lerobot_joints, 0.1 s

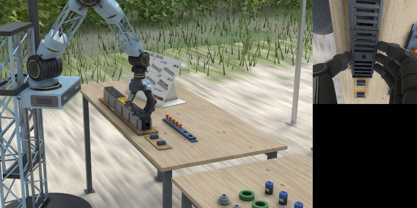R joints 32 36 52 131 -52 35 28, 532 100 99, 3 2 -100, 85 53 3, 52, tips 0 -41 176, 30 34 178, 0 34 178, -30 34 178. Torso joints 502. Base. Camera 989 -2410 925, -14 94 -30, 99 15 0
{"j1.pos": 32.2, "j2.pos": 35.6, "j3.pos": 51.8, "j4.pos": 131.4, "j5.pos": -52.3, "j6.pos": 34.6, "j7.pos": 27.9, "grip.pos": 34, "thumb_x.pos": 0.0, "thumb_y.pos": -41.1, "thumb_z.pos": 175.8, "index_x.pos": 30.3, "index_y.pos": 34.4, "index_z.pos": 177.9, "middle_x.pos": 0.0, "middle_y.pos": 34.0, "middle_z.pos": 177.9, "ring_x.pos": -30.3, "ring_y.pos": 33.6, "ring_z.pos": 178.2, "t1.pos": 501.6, "forward.pos": 0.0, "left.pos": 0.0, "turn_left.pos": 0.0}

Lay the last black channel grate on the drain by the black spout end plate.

{"j1.pos": 32.3, "j2.pos": 35.6, "j3.pos": 52.0, "j4.pos": 131.4, "j5.pos": -52.2, "j6.pos": 34.7, "j7.pos": 27.8, "grip.pos": 35, "thumb_x.pos": 0.0, "thumb_y.pos": -41.6, "thumb_z.pos": 175.7, "index_x.pos": 30.3, "index_y.pos": 35.4, "index_z.pos": 177.9, "middle_x.pos": 0.0, "middle_y.pos": 35.0, "middle_z.pos": 177.9, "ring_x.pos": -30.3, "ring_y.pos": 34.6, "ring_z.pos": 178.2, "t1.pos": 501.6, "forward.pos": 0.0, "left.pos": 0.0, "turn_left.pos": 0.0}
